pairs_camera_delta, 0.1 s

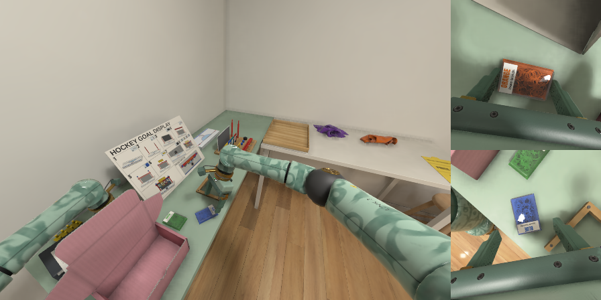R -52 204 607, -33 87 36, -48 -48 73, 89. L -406 272 605, 6 69 72, 97 13 -21, 83. Base. Camera 578, 0 -83 -55

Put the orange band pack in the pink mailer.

R: position x=+0 y=+0 z=+0 | L: position x=-2 y=-23 z=-24 rotation rx=+0.1 ry=+0.0 rz=+0.0 grip=-4 | base forward=+0 left=+0 turn_left=+0.0
